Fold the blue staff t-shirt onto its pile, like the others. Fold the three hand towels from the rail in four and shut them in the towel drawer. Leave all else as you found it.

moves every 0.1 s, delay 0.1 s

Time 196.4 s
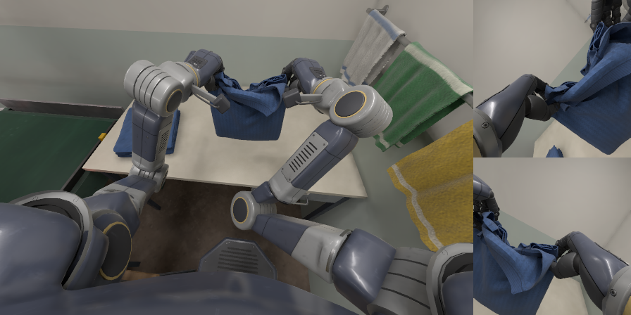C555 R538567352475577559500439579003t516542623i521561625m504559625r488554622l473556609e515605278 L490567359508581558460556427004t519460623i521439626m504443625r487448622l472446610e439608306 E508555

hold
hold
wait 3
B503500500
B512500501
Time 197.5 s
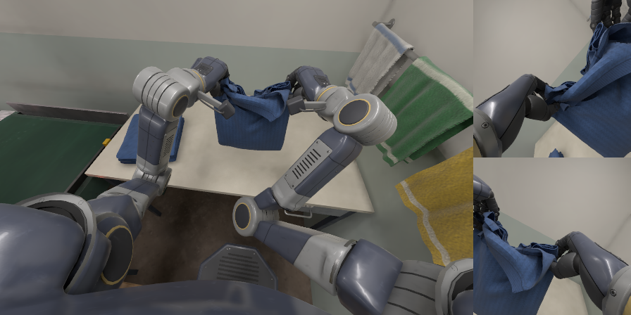C554 R539567352475577559501439579003t516542623i521561625m504559625r488554622l473556609e516605281 L491567360508581558459556428004t519460623i521439626m504443625r487448622l472446610e440608310 E509554

R501500499 B547501503
B544501504
B537501503
B526500502
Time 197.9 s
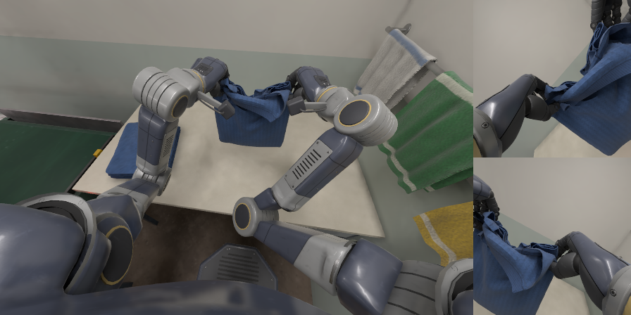C554 R539567351475577559501439580003t516542623i521561625m504559625r488554622l473556609e515605278 L491568359508581558459556428004t519460623i521439626m504443625r487448622l472446610e439608307 E509554

B514500501
B505501503
B505504512
B511508527
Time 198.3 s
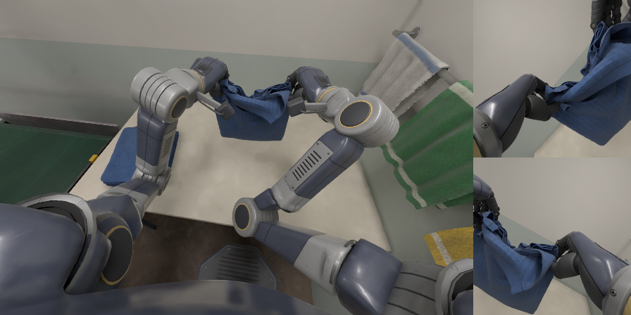C554 R538567350475577559501439579003t516542623i521561625m504559625r488554622l473556609e514605277 L491567358508581558459556428004t519460623i521439626m504443625r487448622l472446610e438608306 E509554

B518512541
B524516553
B528519562
L498499499500500500500 B530520568
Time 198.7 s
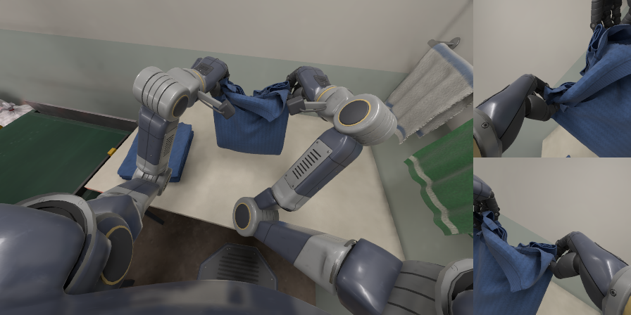C554 R539567352475577559501439579003t516542623i521561625m504559625r488554622l473556609e512605280 L491567359508581558459556428004t519460623i521439626m504443625r487448622l472446610e436608307 E509554

B531521570
B530521570
B528520566
B525518559
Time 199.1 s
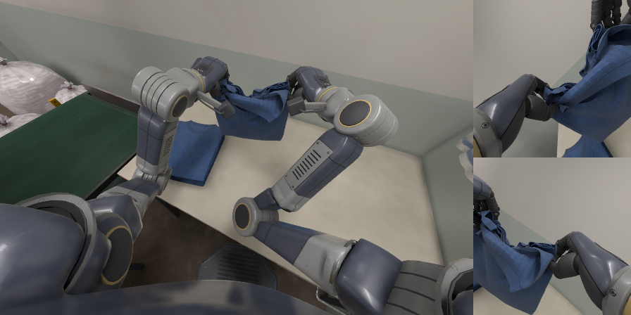C554 R539567351475577559501439579003t516542623i520561625m504559625r488554622l473556609e513605279 L491567359508581558459556428004t518460623i521439626m504443625r487448622l472446610e437608306 E509554

B522515550
Ri500483494 B516511538
B510507524
hold
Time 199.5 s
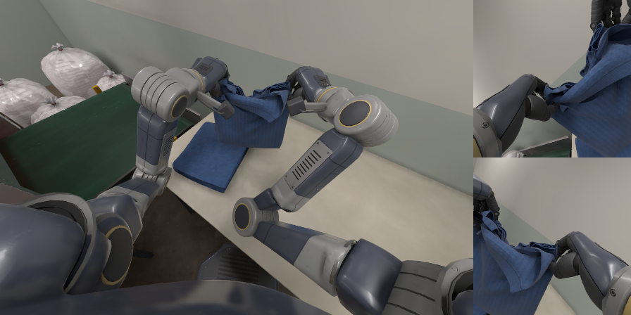C554 R539567351476577559501439580003t517542623i521561625m504559625r488554622l473556609e515605276 L491567358508581558459556428004t518460623i521439626m504442625r487448622l472446610e440608305 E509554

hold
Ri498483494
hold
hold
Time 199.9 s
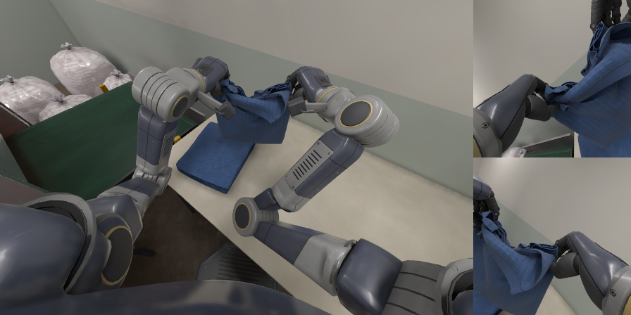C554 R539567351475577559501439579003t517542623i521560626m504559625r488554622l473556609e515605278 L491567359508581558459556428004t518460623i521439626m504442625r487448622l472446610e439608307 E509554

Rt502524488m501492497
hold
hold
Rr500499500l500499500
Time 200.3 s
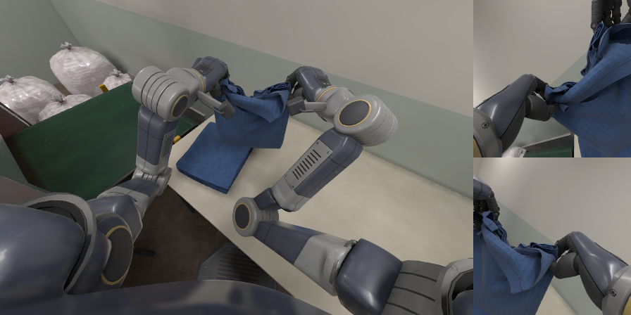C554 R539567351475577559501439579003t517541623i521560626m505558625r488554622l473556609e515605277 L491567359508581558459556428004t518460623i521439626m504442625r487448622l472446610e440608306 E509554

hold
hold
hold
hold
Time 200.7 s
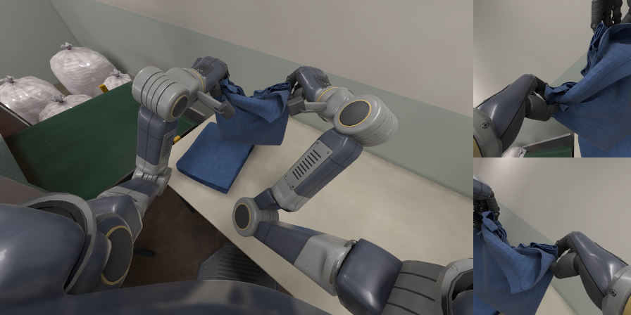C554 R539567351475577559501439579003t517541623i521560626m505558625r488553622l473555609e515605277 L491567359508581558459556428004t518460623i521439626m504442625r487448622l472446610e439608306 E509554

hold
hold
hold
hold
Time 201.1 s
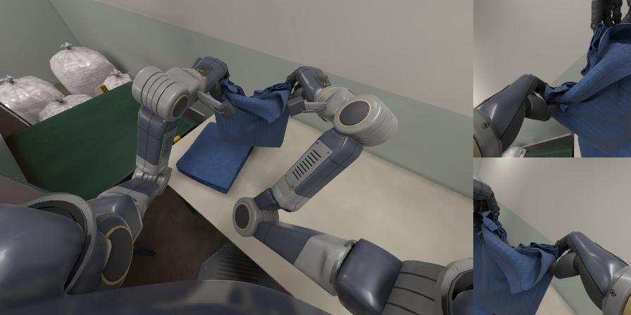C554 R539567351475577559501439579003t517541623i521560626m505558625r488553622l473555609e515605277 L491567359508581558459556428004t518460623i521439626m504442625r487448622l472446610e439608306 E509554

hold
hold
hold
hold
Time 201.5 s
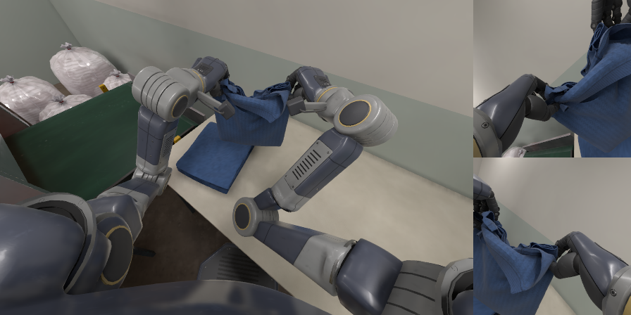C554 R539567351475577559501439579003t517541623i521560626m505558625r488553622l473555609e515605277 L491567359508581558459556428004t518460623i521439626m504442625r487448622l472446610e439608306 E509554

R499500498 L499500498
R497500497 L497500497
R494500494499500500500 L494500496499501500500
R491501492498500500500 L491500495
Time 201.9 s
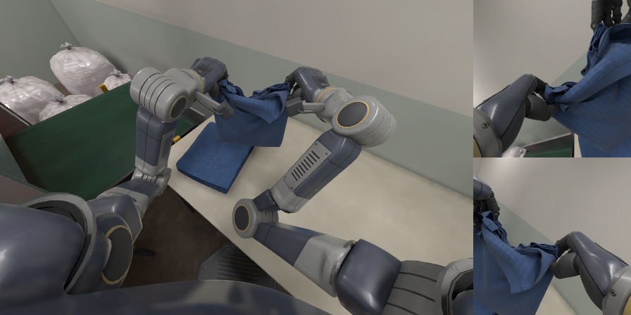C554 R537567350475577559501440580003t517541623i521560626m505558625r488553622l473555609e514606276 L490568358508581557459555428004t518460623i521439626m504442625r487448622l472446610e439608306 E509554

R487501491498499500500 L487501494498501501500
R484502490498499500500i499482493 L485502494497501501500
R483502489498499500500 L484502493498501501500
R482502488497499501500 L484502493498501500500
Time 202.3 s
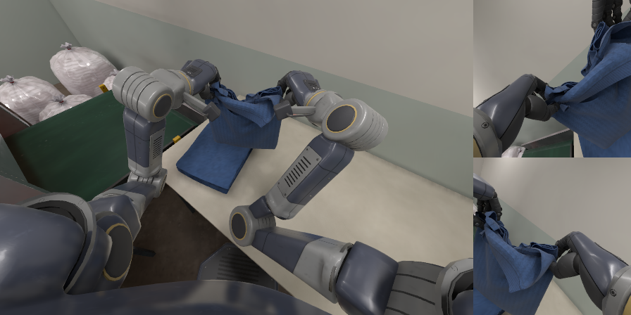C554 R530568347475579556500442582003t517541623i520560626m505558625r488553622l473555609e513608272 L483569356508583555457553427004t518460623i521439626m504442625r487448622l472446610e435609304 E509554

R483502488 L484501493498501500500
R483502489498500500500 L484502493497501501500
R483502489497499500500 L484502493497501501500
R484503489497499501500 L484502493498502501500
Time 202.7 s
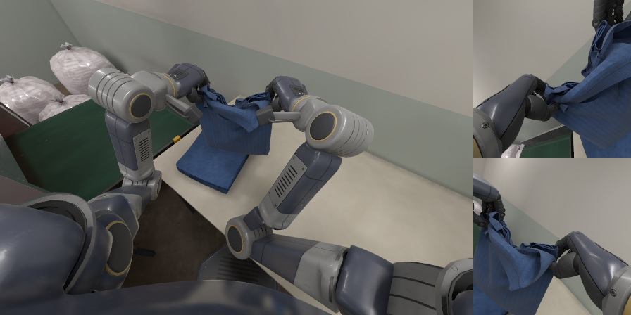C554 R522570342474581553500446584003t517541623i520560626m505558625r488553622l473555609e510609267 L476570353509585551456550425004t518460623i521439626m504443625r487448622l472446610e432610302 E509554

R483503489497499501500e493501487 L484502493498502501500
R483502489e493500487 L484502493497501501500
R484502489498500500500 L484502493497501501500
R484502489497500500500 L485502493498501501500
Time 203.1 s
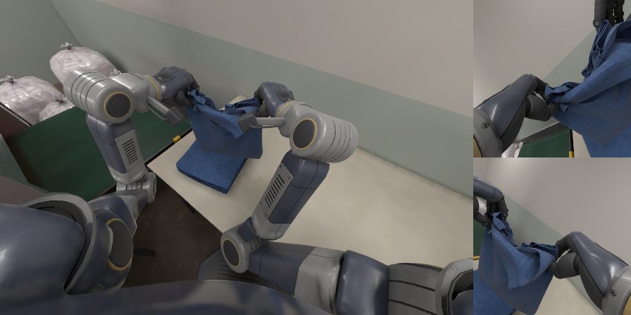C554 R515571338473582550500448586003t517541623i520560625m505558625r488553622l473555609e508610261 L468571351509587548453546425004t518460623i521439626m504443625r487448622l472446610e429611299 E509554

R483502489497499500500 L485501493498501500500
R483502489497499500500 L485502493497501501500
R483502489497499500500 L484502493497501501500
R484502489498499501500 L484501493498502501500l500501500
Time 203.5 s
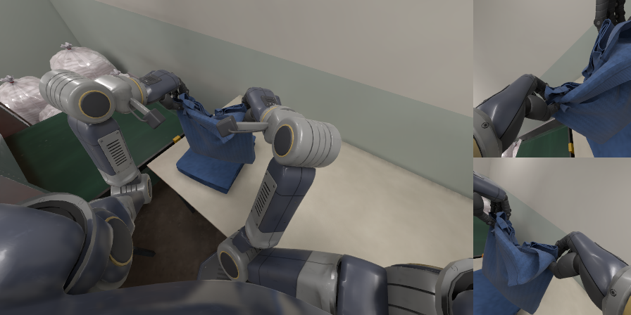C554 R507572333472585545499452588003t517541623i520560625m505558625r488553622l473555609e507610257 L461573348509589545452543424004t518460623i521439626m504443625r487448622l472446610e426612297 E509554

R484503488498499501500 L484502493498502501500e485499491
R483502488497500500500 L485502493497501501500e479497489
R483502489497500500500 L484502493497501500500e479496488
R483502489498499501500 L484502493497501500500e480497487
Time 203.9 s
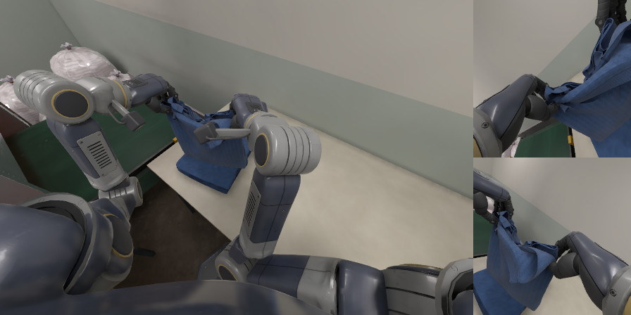C554 R499574328472586542499456590003t517541623i520560625m505558625r488553622l473555609e506611252 L454574345509591541449540423004t518460623i521439626m504443625r487448622l472446610e418611293 E509554

R484503489498499501500 L485502493498501501500e481497486
R484502489498499500500 L485502493498502501500e481496485
R484502489497499500500 L484502493497502501500e482496485
R483502489497499501500 L484501493e483495485
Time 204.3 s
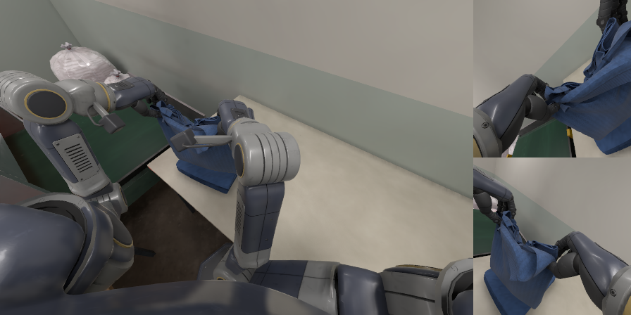C554 R491575324471587539498459591003t517541623i520560625m505558625r488553622l473555609e505612248 L446576343509592537447536423004t518460623i521439626m504443625r487448622l472446610e410609286 E509554

R483502489498500501500 L484501493498501501500e483495484
R484502489498500500500 L485502493497501500500e484495484
R487501490498499500500 L488502494498501500500e488495486
R490501492498499500500 L491501495499501501500e491497489
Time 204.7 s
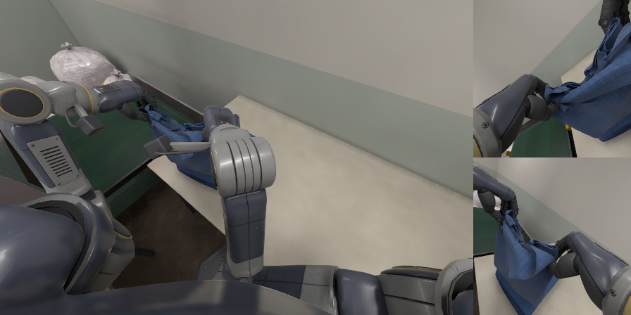C554 R484576320470588536497462592003t517541623i520560625m505558625r488553622l473555609e504611245 L439577340509594534446533423004t518460623i521439626m504443625r487448622l472446610e403607279 E509554

R494501495 L494500497499501501500t500473487e492496492
R497500496 L497500498e494497493
L499499498e497498496
hold
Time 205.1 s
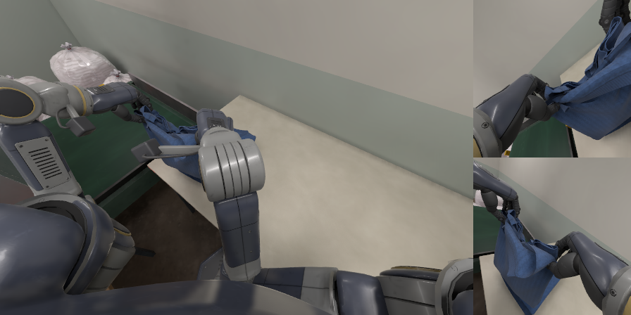C554 R481577318470589535497463593003t517541623i520560625m505558625r488553622l473555609e504611244 L437577340509594533445532423004t518460623i521439626m504443625r487448622l472446610e401606276 E509554

hold
hold
hold
hold
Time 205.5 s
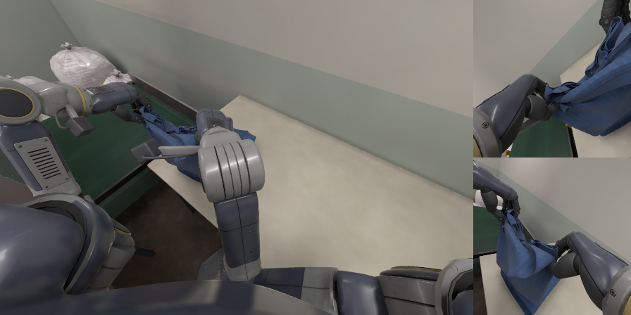C554 R481577318470589535497463593003t517541623i520560625m505558625r488553622l473555609e504611244 L437577340509594533445532423004t518460623i521439626m504443625r487448622l472446610e401606276 E509554

L502499498
R502499498
hold
hold
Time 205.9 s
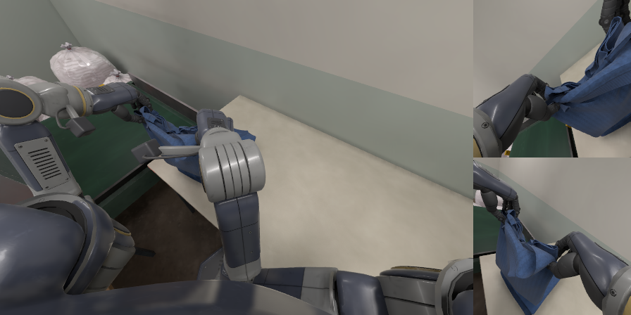C554 R482577318470589535497463593003t517541623i520560625m505558625r488553622l473555609e504611244 L437577339509594533445532423004t518460623i521439626m504443625r487448622l472446610e401606276 E509554

hold
hold
hold
hold
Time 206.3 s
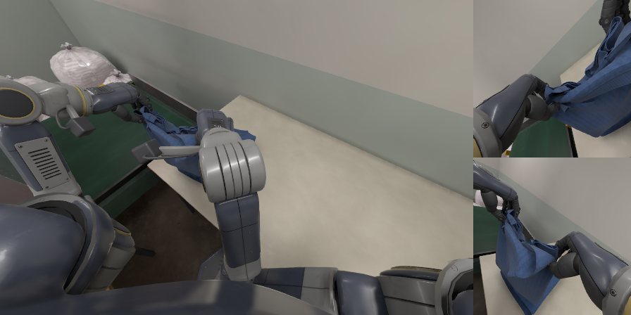C554 R482577318470589535497463593003t517541623i520560625m505558625r488553622l473555609e504611244 L437577339509594533445532423004t518460623i521439626m504443625r487448622l472446610e401606276 E509554

hold
hold
R501501499 L501501499
R501504499 L501503499
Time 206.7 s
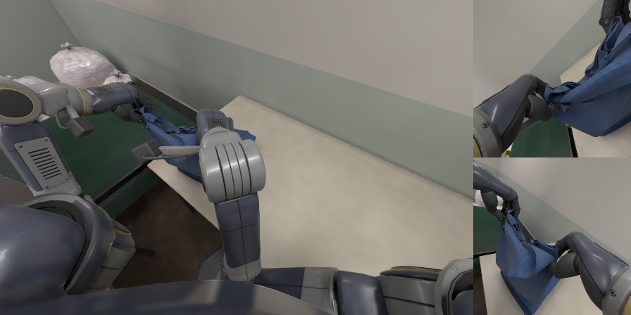C554 R482577318470589535497463593003t517541623i520560625m505558625r488553622l473555609e504612244 L437577339509594533445532423004t518460623i521439626m504443625r487448622l472446610e401607276 E509554

R501509499 L501508499
R502513500 L502512500
R503516501 L503516501
R503519503499500501500 L503518503
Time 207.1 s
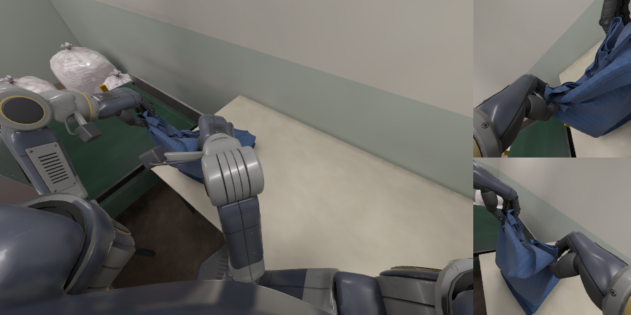C554 R482583319470589535497463593003t517541623i520560625m505558625r488553622l473555609e509616243 L438583340509594533445532423004t518460623i521439626m504443625r487448622l472446610e404611273 E509554

R503518504 L504518504499500500500
R505516506498501500500 L504516506498500501500
R506514509497502500500 L505513509497500501500
R507512512497502501500 L507512512497500501500
